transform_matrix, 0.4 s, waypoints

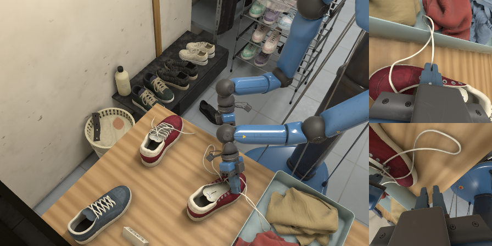R 447 -148 910, 18 50 -85, -45 -72 -52, 13. L 570 46 899, 22 67 -71, 91 11 39, 3. Base. Camera 1045 342 2039, -35 -47 -81, -82 57 2
right matrix: 0.874 -0.449 0.183 0.447 -0.476 -0.725 0.498 -0.148 -0.091 -0.522 -0.848 0.910; gripper: 0.013
left matrix: -0.340 0.914 0.219 0.570 0.736 0.114 0.668 0.046 0.586 0.388 -0.711 0.899; gripper: 0.003
base: 0.000 0.000 0.000

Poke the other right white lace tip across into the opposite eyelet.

right matrix: 0.874 -0.449 0.183 0.447 -0.476 -0.725 0.497 -0.148 -0.091 -0.522 -0.848 0.910
left matrix: -0.325 0.914 0.242 0.573 0.777 0.113 0.619 0.041 0.539 0.389 -0.747 0.893; gripper: 0.000
